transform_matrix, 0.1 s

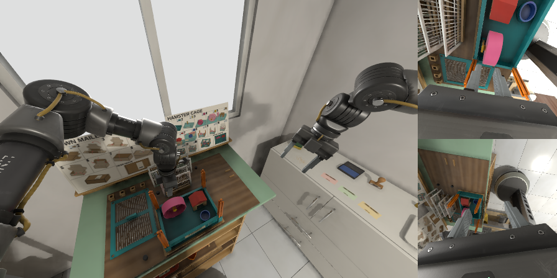R 461 -325 1247, 0 31 -95, -71 -68 -22, 70. L 485 150 1067, -6 12 -99, -91 -42 1, 26. Base. Camera 136 -5 1625, 78 -4 -63, -5 -100 0
right matrix: 0.709 -0.705 -0.002 0.461 -0.671 -0.675 0.307 -0.325 -0.218 -0.216 -0.952 1.247; gripper: 0.070
left matrix: 0.411 -0.909 -0.063 0.485 -0.901 -0.416 0.121 0.150 -0.137 0.007 -0.991 1.067; gripper: 0.026
base: 0.000 0.000 0.000

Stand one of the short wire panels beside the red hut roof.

right matrix: 0.709 -0.705 -0.003 0.461 -0.670 -0.676 0.307 -0.324 -0.218 -0.216 -0.952 1.247
left matrix: 0.407 -0.913 -0.027 0.549 -0.911 -0.408 0.059 0.148 -0.064 0.000 -0.998 1.044
